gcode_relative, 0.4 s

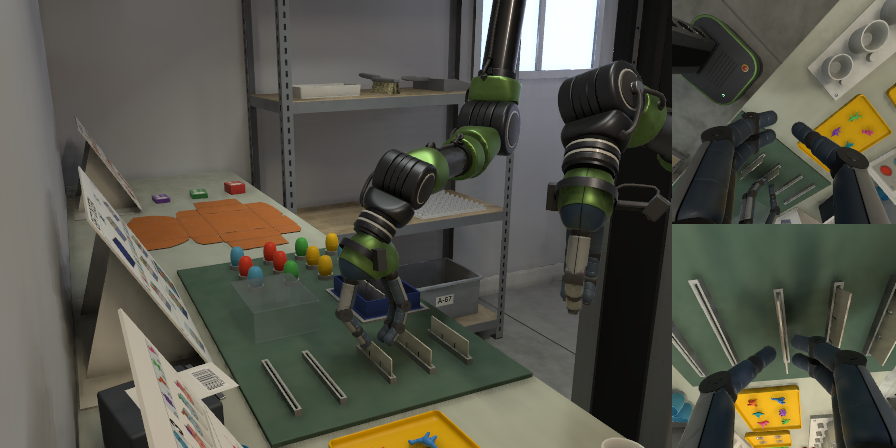R 530 66 860, 0 20 -98, -100 1 0, 16, tips 0 -17 145, 12 16 146, -12 16 146. L 377 292 981, 0 -1 -100, 77 64 -1, 16, tips 0 17 146, 12 -16 146, -12 -16 146. Base. Camera 905 803 1266, -38 -88 -27, -92 40 -2

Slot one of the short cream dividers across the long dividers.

T1 G91 G1 X-0.2 Y0.0 Z-4.4 A0.0 B0.1 C0.3 S16.1
T2 G91 G1 X0.0 Y0.0 Z0.0 A0.0 B0.0 C0.0 S15.4
